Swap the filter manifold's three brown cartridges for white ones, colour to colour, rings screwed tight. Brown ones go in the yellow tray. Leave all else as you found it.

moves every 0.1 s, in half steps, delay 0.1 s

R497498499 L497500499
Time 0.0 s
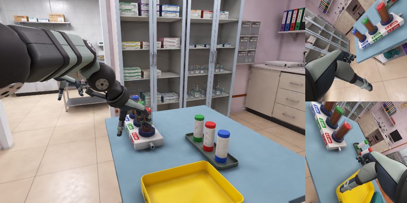C519 R484567378499600500573501568080t513490603i518589604m503590605r489590602e456506296 L406558447500600500427500432081t513510603i518411604m503411605r489410602e325485440

B501504497
B502513488
B504526475
B506538462
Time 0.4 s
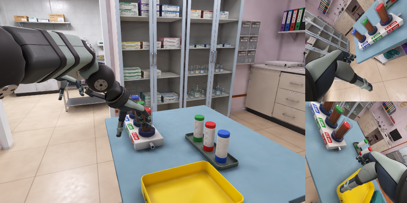C519 R483567376499600500576501565080t513490603i518589604m503590605r489590602e451505297 L407558448500600501425500434081t513510603i518411604m503411605r489410602e326485445

B509549453
B511557446
B512562441
B512563438
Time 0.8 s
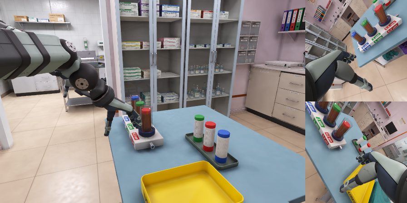C519 R473567377499600500585501553080t513490603i518589604m503590605r489590602e430505302 L409558459500600500415500447081t513510603i518411604m503411605r489410602e329485467

B512562439
B512558443
B510552450
B508543458
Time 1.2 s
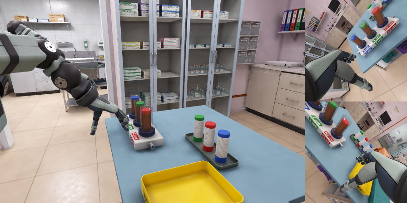C519 R464567377499600500593501538080t513490603i518589604m503590605r489590602e408506310 L415559469500600500408500462081t513510603i518411604m503411605r489410602e337485490

B505532469
B503519481
hold
hold
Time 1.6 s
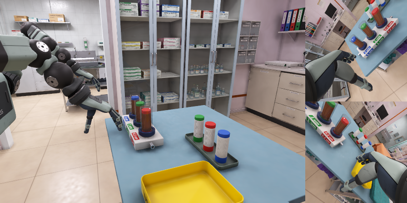C519 R460567378499600500595501532080t513490603i518589604m503590605r489590602e400506314 L417559473500600500405500468081t513510603i518411604m503411605r489410602e341485499

hold
hold
hold
hold
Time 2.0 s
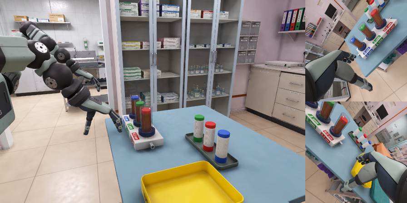C519 R461567376499600500595501532080t513490603i518589604m503590605r489590602e401506314 L417558472500600500405500468081t513510603i518411604m503411605r489410602e341485498

Lt508496501i500497499m500499500
Lt533475500i501490495m500490498r500496499
Lt549450488i503477486m500482496r499486494
Lt541429470i504473480m500467485r497480490
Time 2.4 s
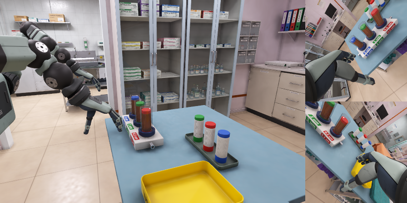C519 R461567377499600500595501532080t513490603i518589604m503590605r489590602e401506314 L417558472500600500405500468075t544490604i519402600m503401604r489405601e341485498

Lt507425460r497479487
Lt486447469i502489490m500482486r497486490
Lt485475485i501495495
Lt490493497i501499499m500500499
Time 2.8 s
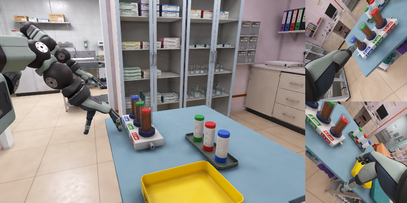C519 R461567377499600500595501532080t513490603i518589604m503590605r489590602e401506314 L417558472500600500405500468026t553417564i522382585m503374588r486384588e341485498

Lt494502506i502505505m500529517r501512508
Lt490509512i502512511m501574510r503551514
Lt484515514i502517513m501588474r505581488
Lt482513509i501515510m501561450r505569454
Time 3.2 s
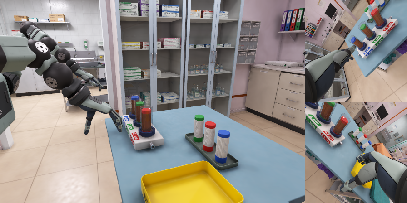C519 R461567377499600500595501532080t513490603i518589604m503590605r489590602e401506314 L417558472500600500405500468000t542424575i524393594m504444598r489434601e341485498

Lt486510504i501511506r503536452
Lt492505501i500507503r501506472
Lt497502499i500506502m500500494
Lt499502501r500499495
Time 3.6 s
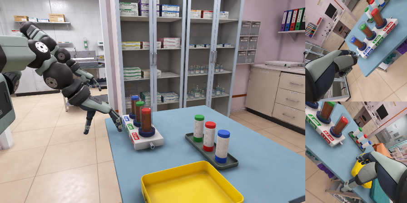C519 R461567377499600500595501532080t513490603i518589604m503590605r489590602e401506314 L417558472500600500405500468000t528432579i524405601m504466555r492469553e341485498

Rt508504502i500503499m500501500 Lt500502501
Rt534525500i501510495m500509498r500504499
Rt549551488i503523486m500518496r499513495 Lt500501500
Rt541571470i504527480m500533485r497520490
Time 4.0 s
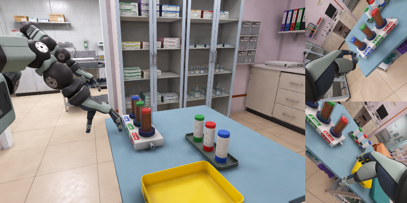C519 R461567377499600500595501532075t544510604i519598600m503598604r489595601e401506314 L417558472500600500405500468000t527434580i524407601m504466554r492469549e341485498

Rt506575460r497522486
Rt486553469i502511490m500519486r497515489
Rt485525485i501505495
Rt489507498i501501499m500501499
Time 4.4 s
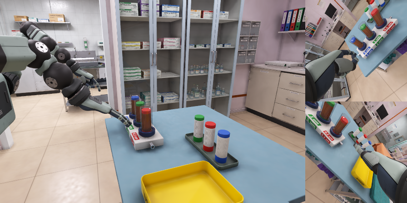C519 R461567377499600500595501532026t553583564i522618585m503627588r486616587e401506314 L417558472500600500405500468000t527434579i524407601m504466554r492469549e341485498

Rt494498505i502495505m501470517r500489508
Rt491491511i502488511m501425511r503450514
Rt486486513i502483513m501411474r506419490
Rt481484510i501485510m501439450r505430457
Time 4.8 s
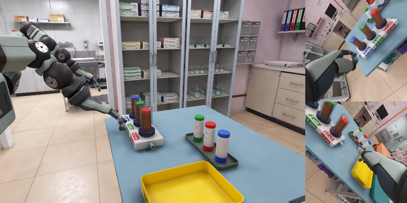C519 R461567377499600500595501532000t542577575i524607595m504556599r488567601e401506314 L417558472500600500405500468000t527434579i524407601m504466554r492469549e341485498

Rt485491505i501489506r504463452
Ri500493503
Rt498498500i500494502m500500494
Rt500498500r500501495
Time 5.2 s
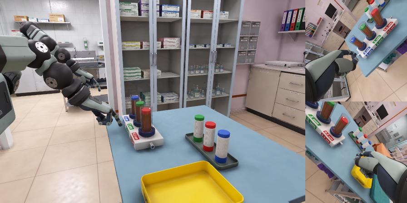C519 R461567377499600500595501532000t528568579i524595601m505534555r492530553e401506314 L417558472500600500405500468000t527434579i524407601m504466554r492469549e341485498

R492506515501500497500r500501496 L511512508501502497500
R483518539502500495500 L528532522501504493500
R475530565503498492500 L547552538503506488500
R470538581504498489500 L560566547504508480500
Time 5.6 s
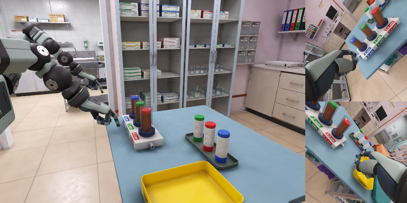C519 R458571384503600501595497532000t528566579i524593601m505534554r492531549e403504318 L423564476505600502405505470000t527434579i524407601m504466554r492469549e346488501

R467544589505496487500 L565572549504512476500
R465544590506496484500 L563572550505514473500
R467544589507496481500 L563572550507514472500
R473544588508496480500e543502606 L564572547506512471500
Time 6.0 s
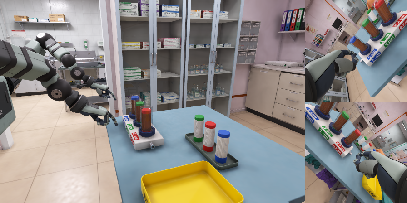C519 R452580403514599505593485534000t528566579i524593601m505534554r492531549e411500336 L439580486523597504405523480000t527434579i524407601m504466554r492469549e354502511

R487546588508496480500e544516612 L565572549505512473500
R502546588508496480500e541528614 L565570549504512476500
R522544585508496480500 L558560543504510480500
R541542576507496483500 L545548534504506485500
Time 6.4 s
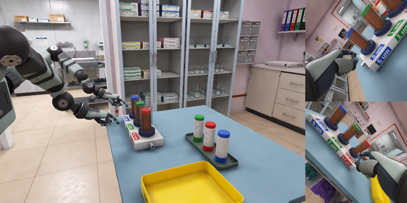C519 R453590422528595511588470536000t528566579i524593601m505534554r492531549e419505359 L453595496538592504409539488000t527434579i524407601m504466554r492469549e360518518

R557536564507496483500 L527526516
R569530551506498484500 L510508502
R568522536506498488500
R559514525505498491500
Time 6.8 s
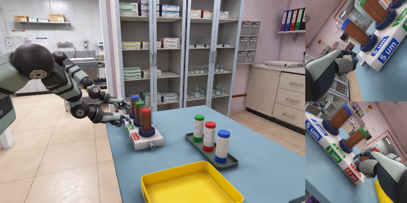C519 R467597434537592515584460536000t528566579i524593601m505534554r492531549e424514368 L457598499542591505410542489000t527434579i524407601m504466554r492469549e362522518

R536506511
L499498498
R501498497
hold
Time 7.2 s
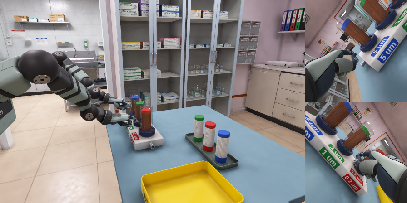C519 R472598436539591516583458536000t528566579i524593601m505534554r492531549e424516369 L457598499542591505410542489000t527434579i524407601m504466554r492469549e362522518

R499498498
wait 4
R496498495 L497496495
hold
hold
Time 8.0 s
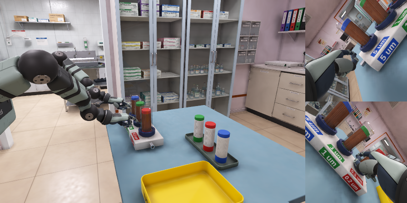C519 R472598436539591517583458536000t528566579i524593601m505534554r492531549e424516369 L457598499542591505410542489000t527434579i524407601m504466554r492469549e362522518

hold
R528518498500504500500 L531508485500506500500
R548534495500508500500 L552516471502510499500
R525528479500502500500 L518514463502502499500
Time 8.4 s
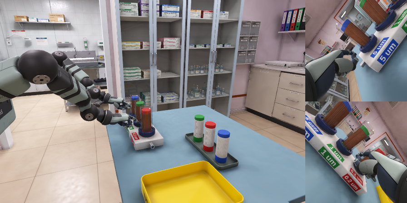C519 R475600436539591516584458535000t528566579i524593601m505534554r492531549e426520370 L461599497542591503410542492000t527434579i524407601m504466554r492469549e367524515

R484508457500492500500 L463504460500490500500e496498502
R470496432500486500500 L443496436500486500500
R487494417502486499500i497498501 L460494411500486500500i502502501
R520498420502488499500i497498501 L503496403500488500500i504502501
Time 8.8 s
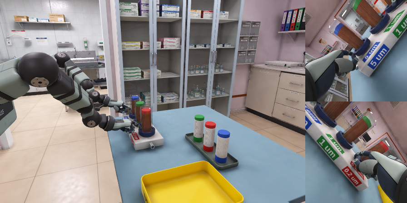C519 R473603428538591518581458540000t528566579i528592601m505534554r492531549e425516359 L455600488542590507411543485000t527434579i518408602m504466554r492469549e369523513

R539500433500490500500i496500501e498500444 L532500418501490502500i506499500
R513494463500498500500 L512498455i507495499
R471488500501506502500i496502500 L472486498501502502500i506496499
R459482573500512500500i499501499 L452478552500510500500i502497499e441482552
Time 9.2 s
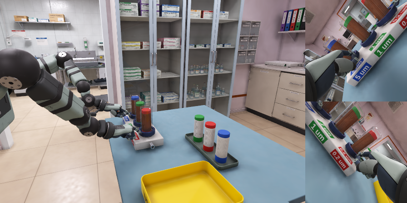C519 R477602416537591520580458543000t528566579i524591603m505534554r492531549e424514351 L457600473541591509412542480000t527434579i524410603m504466554r492469549e375522506

R477484628499518498500i500501499 L460480592499514498500i500498499e420490569
R511502612498518501500 L504494607498514501500i498498499e439508553
R541518549500514500500i501501500 L551506598500516500500
R529518486500504500500 L570514549502514499500
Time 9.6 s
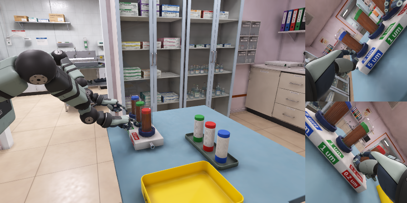C519 R475601436539591515584458535000t528566579i524592602m505534554r492531549e425519371 L454597493542591505410542488000t527434579i525408602m504466554r492469549e363523517

R487506455500492500500 L562516499502510499500
R471496434500488500500 L512510470500502500500
R484494419500488500500i497499500 L460502463500492500500
R513496421502488499500 L446496442500486500500
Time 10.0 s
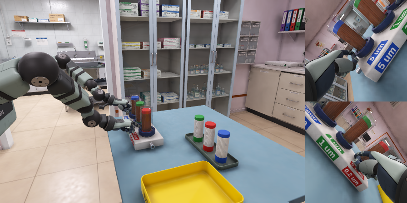C519 R474603428538591518582458540000t528566579i530592602m505534554r492531549e425515361 L462600494542591504410542492000t527434579i522407601m504466554r492469549e366524515

R538498431502488499500i494502500 L461496414500484500500
R520494453500496500500i495503499 L497498406500484500500i505501501e552504455
R480486481500504500500i496506498 L531502417501488502500i507499500
R466488498i498503499 L515500453i504496499
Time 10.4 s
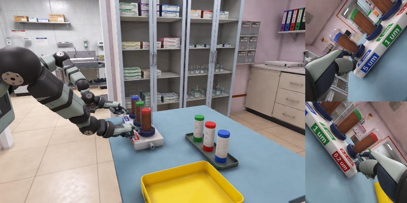C519 R476601416537590520579457544000t528566579i524590602m505534554r492531549e423513352 L456599478543590508412544481000t527434579i521416604m504466554r492469549e374524508

R483494501i500502500 L472492489501500502500i503492498
L450480520500506500500i500495499
L451480541500508500500i500497499
Ri501499500 L470488534i499500500
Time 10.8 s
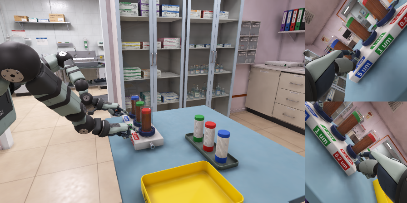C519 R473600417538591520580458543000t528566579i523593602m505534554r492531549e423511352 L452597478542590508411543482000t527434579i525407602m504466554r492469549e369521512

L489496514
Li499500500
hold
hold
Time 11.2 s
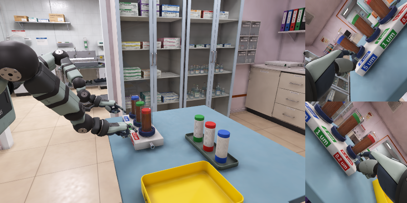C519 R473600416538591520580458543000t528566579i524592602m505534554r492531549e423511352 L450597481542591508411543483000t527434579i524408602m504466554r492469549e367520513

R496498500 L496498500
hold
hold
hold
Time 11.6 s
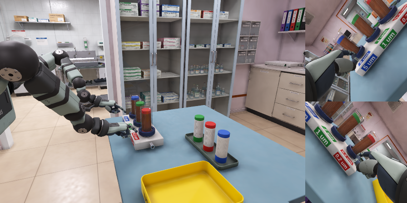C519 R472600417538591520580458543000t528566579i524592602m505534554r492531549e423511352 L449597481542590508411543483000t527434579i524408602m504466554r492469549e366520514

R498500501 L498500501
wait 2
L498498501
hold
R501500526500504500500 L511500523500504500500e491514513
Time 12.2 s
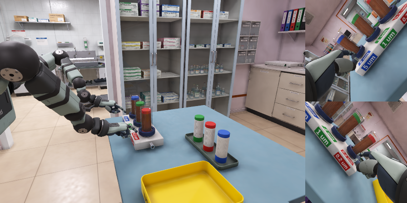C519 R472600417538591520580458543000t528566579i524592602m505534554r492531549e423511352 L449597481542591508411543483000t527434579i524408602m504466554r492469549e366520514

R504500591500512500500 L542506580500512500500
R510504633500518500500 L566512610500516500500
R527512598500516500500 L567518572499516498500
R534518530 L546520509
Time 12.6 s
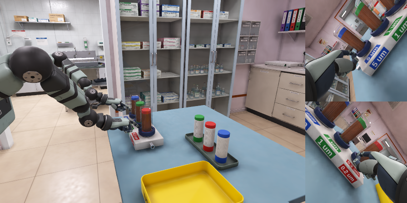C519 R475601436539591516583458536000t528566579i524592602m505534554r492531549e424518372 L459599497542591504410542491000t527434579i524408602m504466554r492469549e364525517

R505510469502498499500e506508480 L495508467500498500500
R474500437502490499500e503486445 L454496451502490499500
R477492420500486500500 L445492435502486499500
R507492412500484500500i498500500 L465494417500484500500i502500500
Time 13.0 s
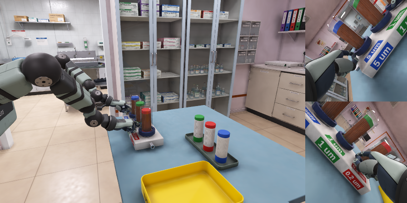C519 R474603430538591518582458539000t528566579i528591602m505534554r492531549e425516364 L457601492542591506410542488000t527434579i521408602m504466554r492469549e366525516

R551498421502484499500i496503499 L509498407500484500500i505499499
R581504442502486499500i495505499 L547500418500486500500e573520434
R593506480500488500500i496509498 L572504450500486500500i504496499e562526440
R572500508500490500500i497511497 L567502482501488502500i503492498e546522452
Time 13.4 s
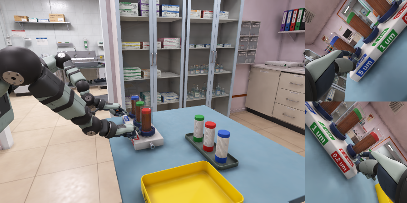C519 R484603415536590522577457547000t528566579i523582605m505534554r492531549e425517354 L459600474542590510412543478000t527434579i524415604m504466554r492469549e379527504

R526484494500496500500i499511497 L519488484i501492497
R469472477499504498500i500508497 L462474489499504498500i501493497
R404472499499514498500i502504499 L413472535499514498500i499496499
R377484549500522500500i502498500 L410484594500520500500i498500501e390474603
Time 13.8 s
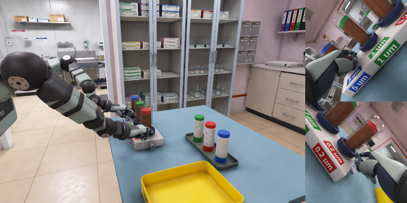C519 R487601414536591522577458548000t528566579i522595601m505534554r492531549e423513352 L461598472541591510412542478000t527434579i527406601m504466554r492469549e375524507

R422496615498522501500i502497501 L475500634498522501500i498503501e402506588
R486510637498520501500 L545512632498522501500
R534522590500518500500 L572522572500518500500
R541522521 L550520503
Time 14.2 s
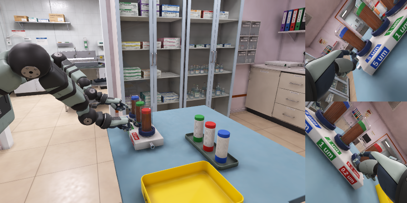C519 R474601436539591516583458536000t528566579i524593602m505534554r492531549e424516374 L459598498542591504410542491000t527434579i525408602m504466554r492469549e364527518

R504508467502498499500e508508479 L495506462502498499500
R472496440502490499500 L451494452501488497500
R476494421499486498500i498499501 L441492437499484498500
R506496411499484498500i497499501 L467494416500484500500i502500500
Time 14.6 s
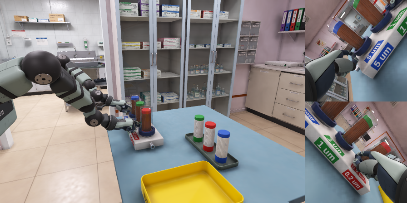C519 R474603431538591518582458539000t528566579i528592602m505534554r492531549e424514365 L457601492542591505410542488000t527434579i521409602m504466554r492469549e365526517

R550500419500484500500i496501500 L512496408502486499500i503498500
R583504441501486502500i494503499 L547500418500486500500i504496499
R594506480501488502500i495508498 L570506451501484502500e564526439
R574502507500490500500i497510498 L567504482501486502500i503489497
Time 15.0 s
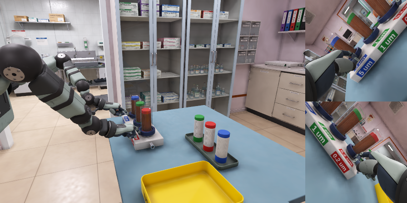C519 R484602415536591522577458548000t528566579i523582605m505534554r492531549e425516356 L459600474542590510412543479000t527434579i525415604m504466554r492469549e378528504

R526486494500496500500i499507498 L519490484500496500500i501493498
R469472477499506498500i499508497 L462474489499506498500i500495498
R402472498499514498500i502504498 L412470538499514498500i498499499
R376484548500520500500i503501499 L410484594500518500500i498501500e390482603
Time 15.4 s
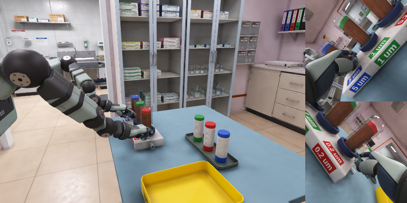C519 R487600414536591522577458548000t528566579i521593602m505534554r492531549e423511354 L461598473541591510412542478000t527434579i526405601m504466554r492469549e375525508

R421498613498522501500e500506606 L475502634498520501500i498502501e400508587
R486510637498522501500i501499501e508542629 L544514630498522501500i499502501e454526542
R535522592500518500500 L573520569500518500500e510528502
R542522522 L552520502
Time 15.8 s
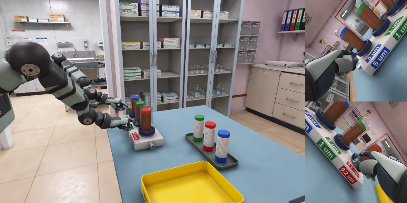C519 R474600436539591516583458536000t528566579i524593602m505534554r492531549e423516375 L459598498542591504410542491000t527434579i524407602m504466554r492469549e363528519

R504508467502498499500 L495506462502498499500
R471496439502490499500 L449496453502490499500
R476492421499486498500i498500500 L440492438499486498500
R507496412499484498500 L467494416499484498500i502500500
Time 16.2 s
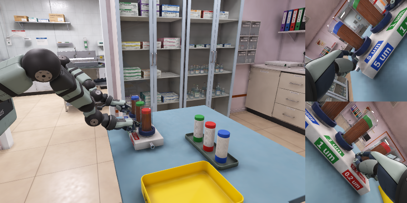C519 R474603430538591518582458539000t528566579i528591602m505534554r492531549e423513367 L457600492542591505410542488000t527434579i521408602m504466554r492469549e364527518

R553500420500484500500i495502499 L512498408500484500500i503498499
R583504441501486502500i493504499 L549502417501484502500
R593506478501488502500i494508498 L573506452501486502500i504495499
R574502507500490500500i498510498 L567502482501488502500i504492497
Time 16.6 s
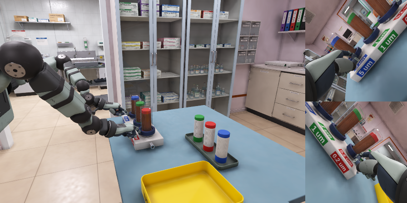C519 R484602415536591522577458548000t528566579i522583605m505534554r492531549e424514358 L459600474541590510412543478000t527434579i523415604m504466554r492469549e378529505

R526486494i500508497 L517488485500494500500i502493498
R468472475499506498500i502506498 L460474490499504498500i501494497e488490512
R402470498502516499500i502503499e480460492 L413472537501514497500i499498499e430478571
R377484549500522500500i502500500e485468543 L411484593500520500500i498501500e388482604
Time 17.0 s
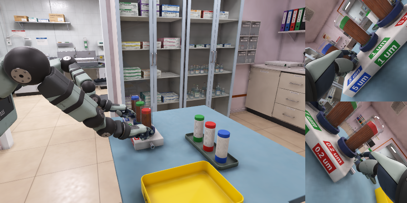C519 R487600414536591522577458548000t528566579i522594601m505534554r492531549e422510355 L461598472541591510412542478000t527434579i527406601m504466554r492469549e374526509

R421498613498522501500 L475500634498522501500i498502501e399504586
R486510637498520501500i501498500 L544512630498520501500e452526543
R535522592500516500500i501499500 L571522570500516500500e513526498
R543522520500510500500 L550520503500510500500e532518483
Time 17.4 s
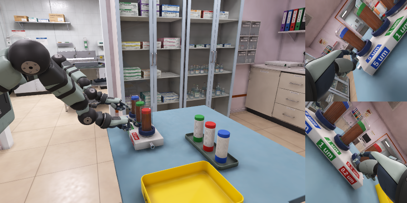C519 R474600436539591517583458536000t528566579i524592602m505534554r492531549e422514376 L459598498542591504410542490000t527434579i525407602m504466554r492469549e362529520

R505510464502498499500 L496506464502500499500e514504491
R472496440502490499500 L451494452502488499500e495494503
R474492422499486498500 L440492435499484498500
R506494411499484498500i496500501 L465494417499486498500i502500500
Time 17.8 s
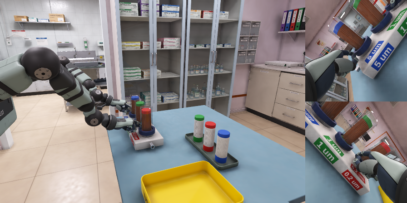C519 R475602431538591518582458538000t528566579i528591602m505534554r492531549e422512369 L457600492542591506410542488000t527434579i521409602m504466554r492469549e364528519

R552500418500484500500i495501500 L512496408502486499500i503498500
R582504439500486500500i493504499 L547500418503484501500i504497499
R593508480501488502500i494506499 L572504450501484502500
R572502508501488502500 L567504482501486502500i503492498
